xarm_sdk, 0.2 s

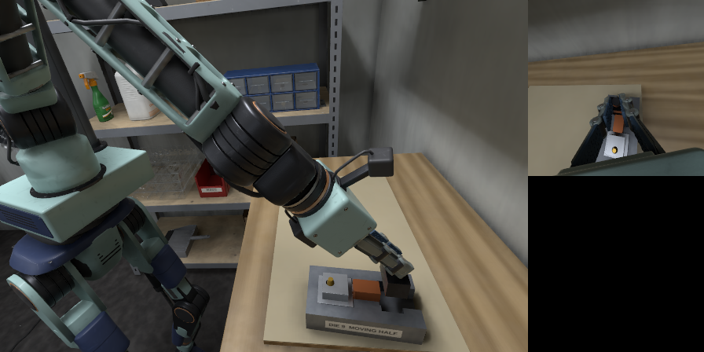R 694 19 138, 55 36 -75, 54 -84 -1, 17. Camera 668 -305 459, -39 77 -50, 91 40 -10
arm.set_servo_cartesian([694.1, 18.9, 138.2, -179.5, -41.0, 32.2])
arm.set_gripper_position(105)

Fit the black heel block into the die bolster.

arm.set_servo_cartesian([694.8, 16.8, 134.5, -180.0, -41.4, 32.3])
arm.set_gripper_position(9)
